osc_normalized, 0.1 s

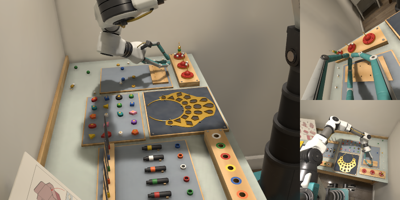R -415 -339 68, -29 83 -48, 32 -39 -87, 7, tips 0 -9 200, 9 5 200, -9 5 200. Base. Camera 787 -716 658, -83 21 -53, 27 96 -4

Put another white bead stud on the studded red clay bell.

[-0.003, 0.073, -0.015, 0.015, 0.054, -0.014, 1.00, 0.000, 0.000, 0.000, 0.000, 0.000, 0.000, 0.000, 0.000, 0.000, 0.000, 0.000, 0.000]
